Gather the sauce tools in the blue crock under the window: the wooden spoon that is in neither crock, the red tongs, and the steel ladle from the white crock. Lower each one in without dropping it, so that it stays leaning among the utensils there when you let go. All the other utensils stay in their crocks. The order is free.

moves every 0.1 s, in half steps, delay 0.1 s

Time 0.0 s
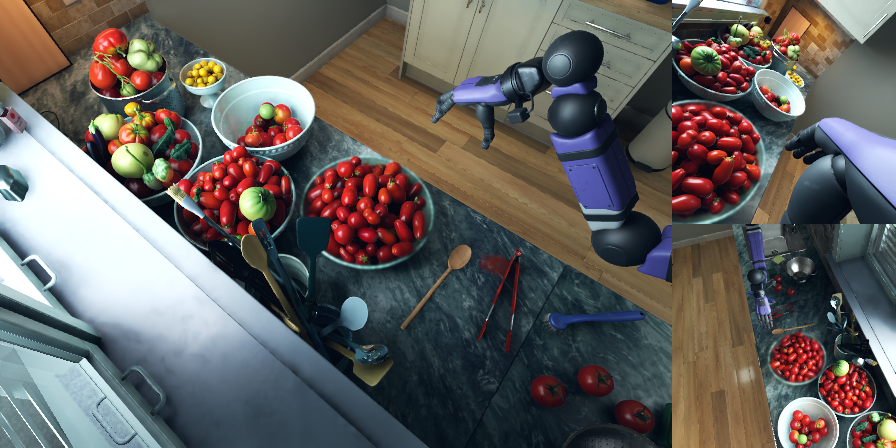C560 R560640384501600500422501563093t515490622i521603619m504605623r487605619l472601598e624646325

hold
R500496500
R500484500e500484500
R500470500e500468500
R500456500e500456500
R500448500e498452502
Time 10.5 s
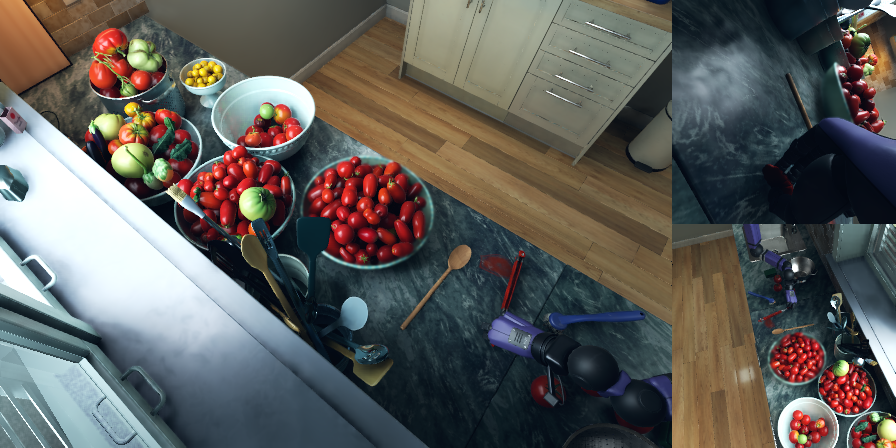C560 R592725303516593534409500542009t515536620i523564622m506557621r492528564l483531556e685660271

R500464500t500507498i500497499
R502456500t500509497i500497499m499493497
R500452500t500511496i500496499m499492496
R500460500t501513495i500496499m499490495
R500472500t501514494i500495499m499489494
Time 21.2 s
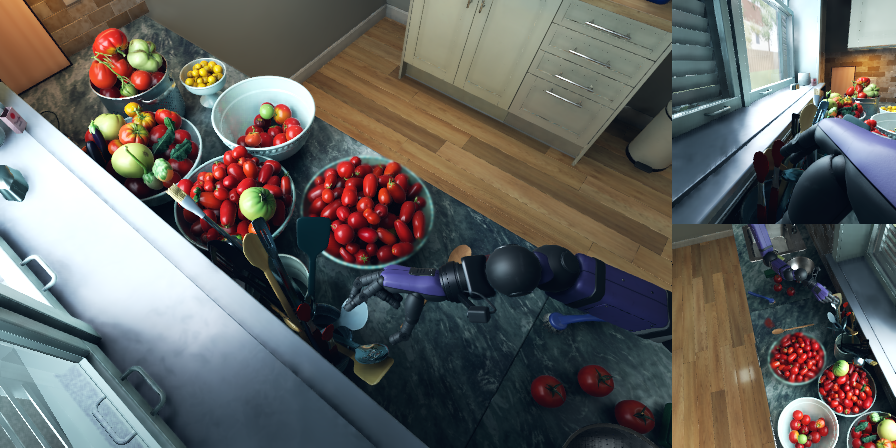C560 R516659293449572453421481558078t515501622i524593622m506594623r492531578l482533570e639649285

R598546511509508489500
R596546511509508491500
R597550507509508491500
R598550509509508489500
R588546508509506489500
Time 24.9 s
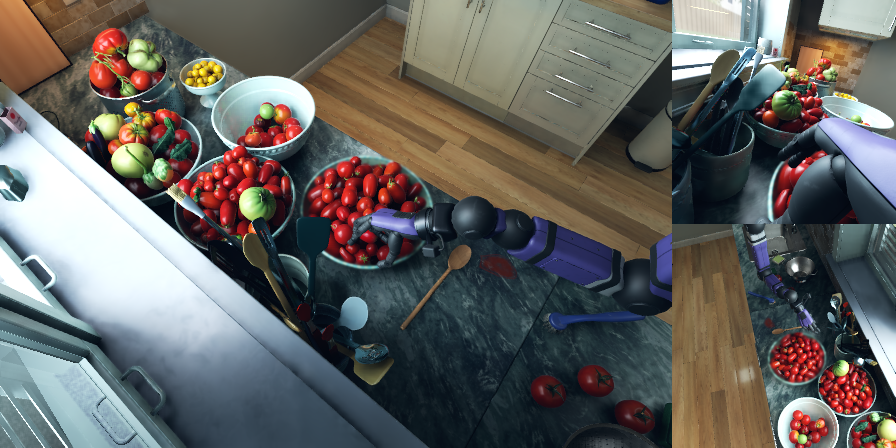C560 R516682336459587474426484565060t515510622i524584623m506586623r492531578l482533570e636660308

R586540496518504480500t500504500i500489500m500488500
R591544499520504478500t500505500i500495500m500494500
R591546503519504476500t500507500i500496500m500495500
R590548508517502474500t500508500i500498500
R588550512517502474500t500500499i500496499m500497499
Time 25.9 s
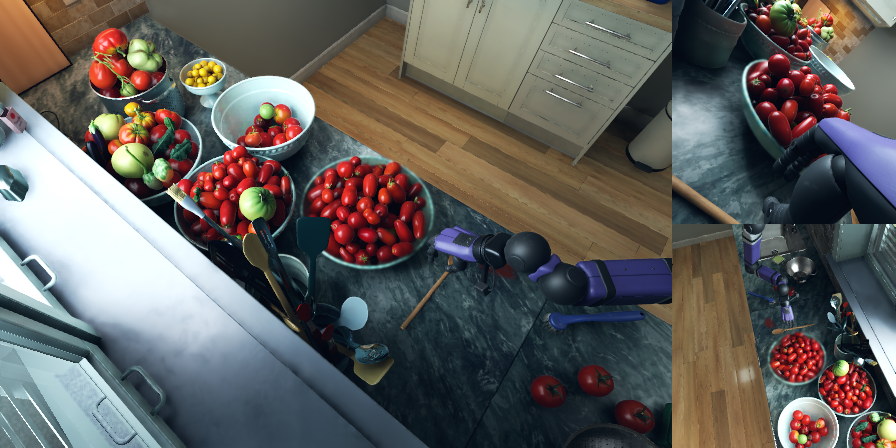C560 R561707341499600505425496566026t516527621i523567623m506567622r491531577l482532569e661656310

R529546507507500487500i500503500
R515534504503500494500
R504522502
R500512500
hold
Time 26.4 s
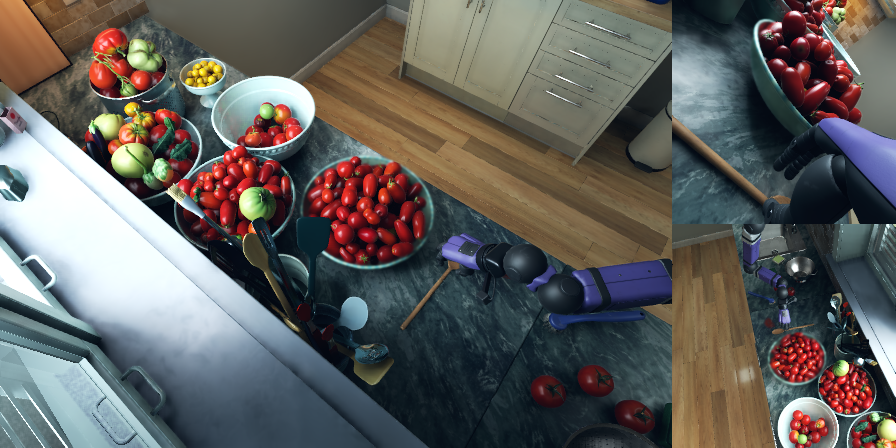C560 R569717343509599510425500567030t515525622i524570623m506570623r492532578l482532571e662655311

hold
hold
R500508500
R500518502
R502528504500502500500
R502534504
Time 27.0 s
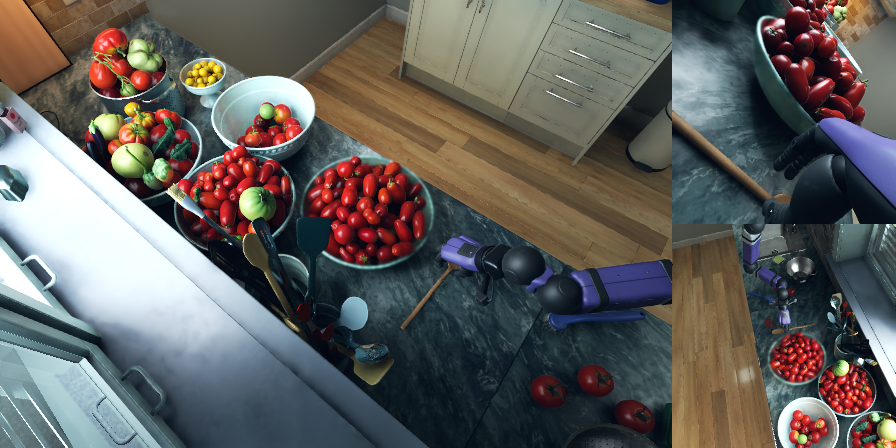C560 R569720343509599510426500567030t515525622i524570623m506570623r492532578l482532571e662655311

R502534502
R502528502
R500520500
R500512500
hold
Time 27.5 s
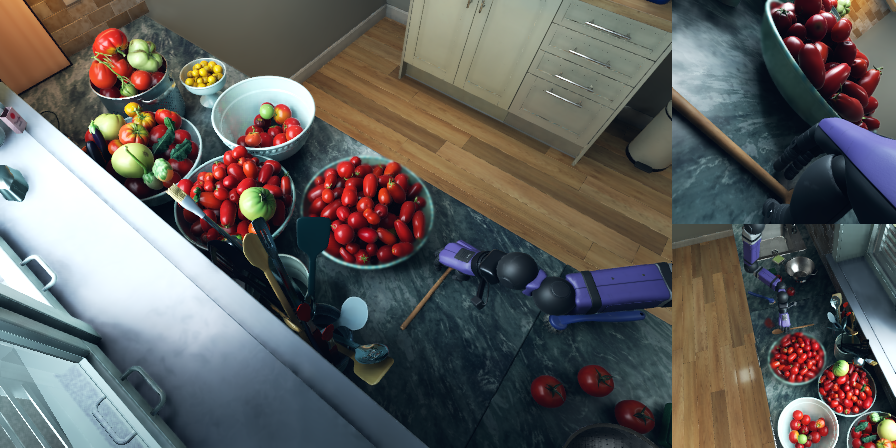C560 R570727344510599510426500567030t515525622i524570623m506570623r492532578l482532571e662655310

Rt501501500
R500504500502500500500t502501500
hold
Rt502502500
Rt502505500i500497500m500496500
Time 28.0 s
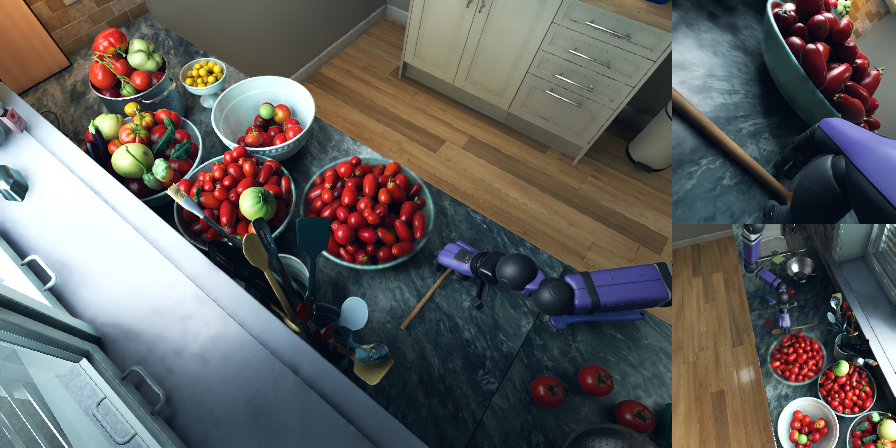C560 R570727344510599510426500567031t514524622i524570623m506570623r492532578l482532571e662655310

Ri500496500m500495500
Rm500495500
Rt501506500i500496500m500495500
Ri500496500m500495500
Ri500496500m500495500
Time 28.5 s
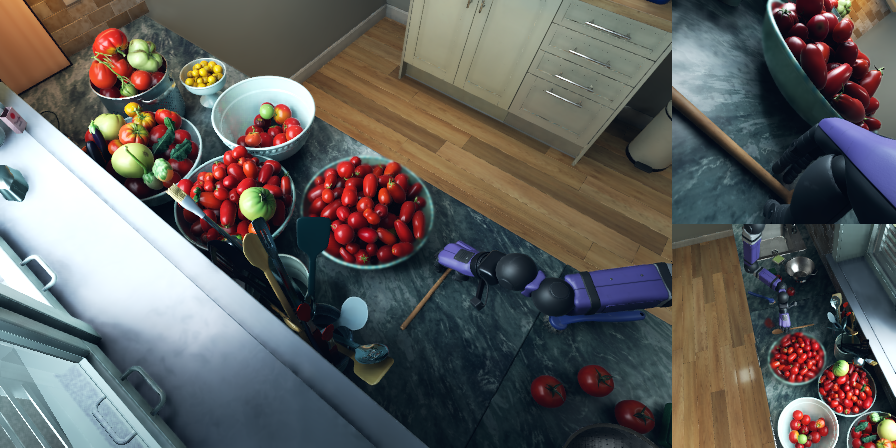C560 R570727344510599510426500567025t513525622i524565623m506563623r492532578l482532571e662655310

R502506502t502507500i500496500m500495500
Rt502508499i500496499m500495500
Ri500495499m500495500
Rt502509499i500497499m500495500
Ri500499500m500495500
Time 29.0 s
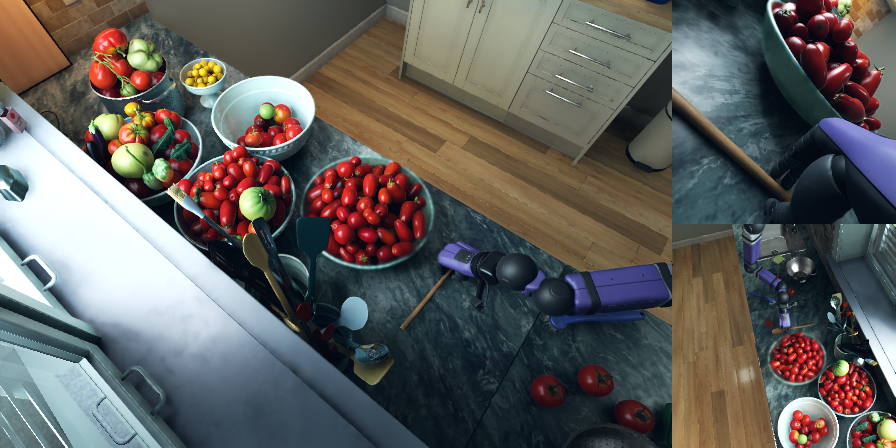C560 R570727344510599510426501567016t513527623i524558622m506556623r492532578l482532571e662655310

hold
Rt501508499i500501500
Rt501503499i500497499
Ri500496499
hold
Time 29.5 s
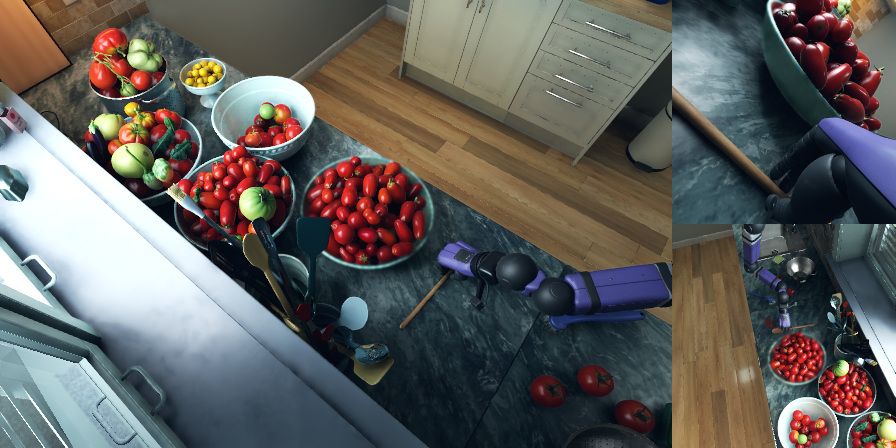C560 R570727344510599510426500567011t514530623i524558622m506553624r492532578l482532571e662655310

hold
Rt501504499i500501500m500498499
Rt502509498i500499500m500496498r500499499l501500499
Rt502514497i499497499m500494497r500499496l501500497
Rt502516496i499495499m499493497l502499496
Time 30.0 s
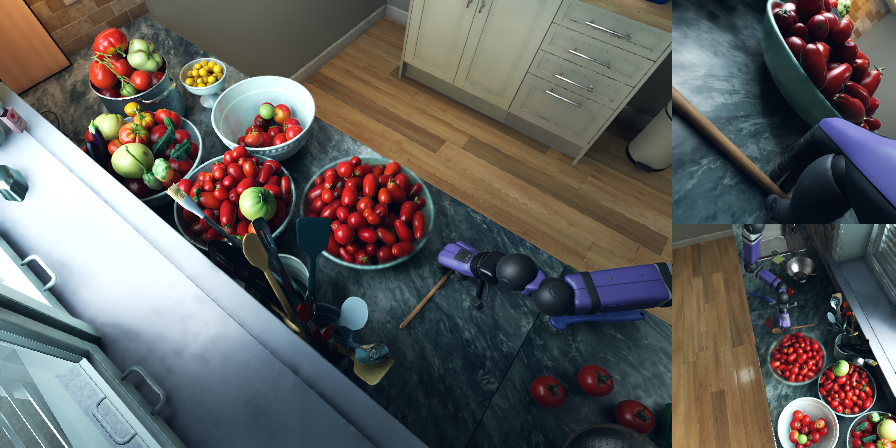C560 R570727344510599510426500567009t514529622i524555621m506552623r492532578l482532571e662655310

Rm499493497r500499496l502499496
Rm499492497r500499496l502500496
Rm500492496r500499496l502499496
Rr500499496l501499496
R500504502t502515495r500499496l501499496
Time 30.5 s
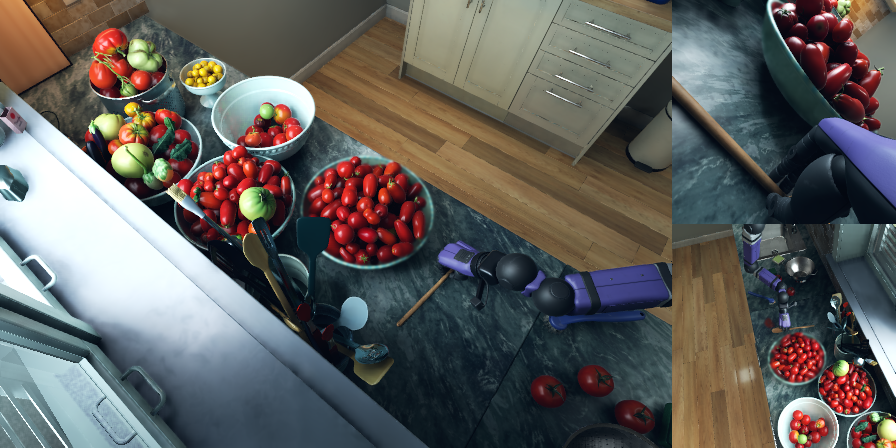C560 R570727344510599510426500567006t514531622i523553621m506551623r492530572l484530563e662655310

R500500500
R500494500r500499496l500500498
R500488500
R500482500i499496499r500499496l500501498
R500472498
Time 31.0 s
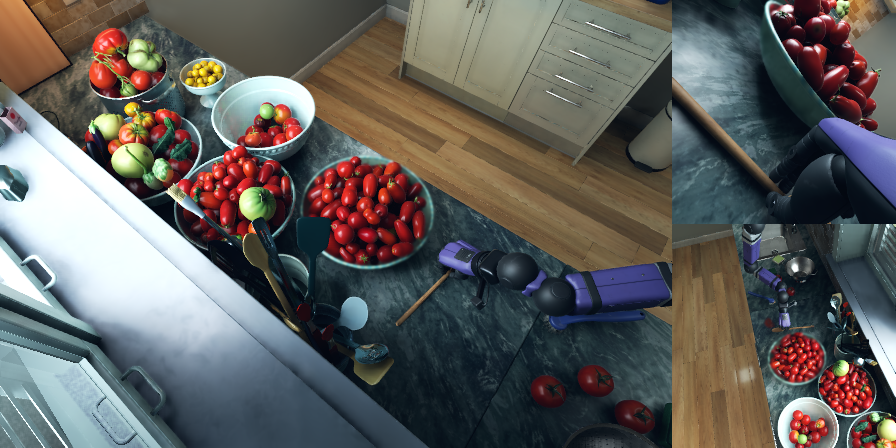C560 R570726344510599511426500567005t515532622i523553621m507552623r492529568l483530559e662655310

R500464500
R500456500t501511497i499497499m499496498r499500497l501501499
R500452500t501507498
R500460500
R500474500i500497499r500501498
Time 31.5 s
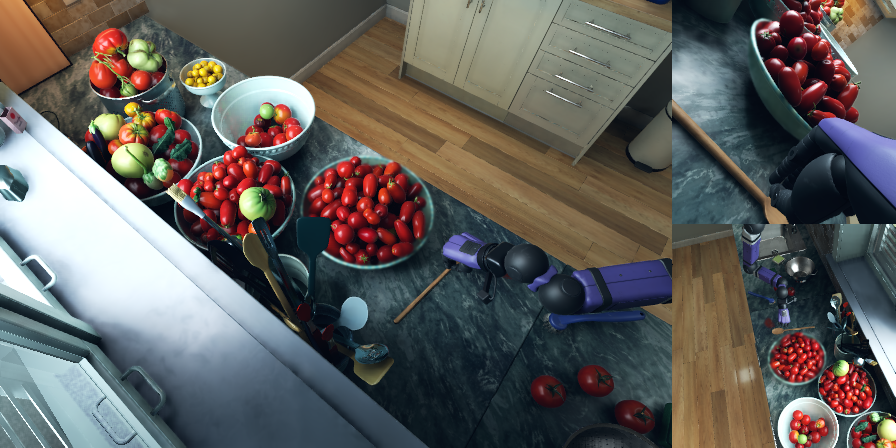C560 R570715344509599511426500567000t516541620i522551620m506548622r492528565l483531557e662655312

R500488500
hold
Rt501507497l500500501
Rt500500501i500501500m500501500l500499500
Rr499501500l501500503
